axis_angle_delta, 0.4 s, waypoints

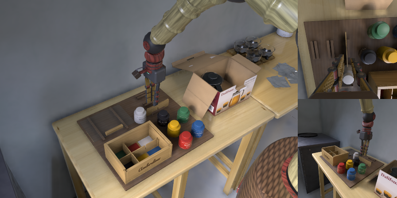R 666 -122 842, -1 0 -100, -96 28 1, 20. Camera 144 580 1640, 45 -58 -67, -78 -62 1

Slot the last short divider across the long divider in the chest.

position: 0.1 0.1 -3.7; rotation: 0.33 -0.67 0.66 0.1
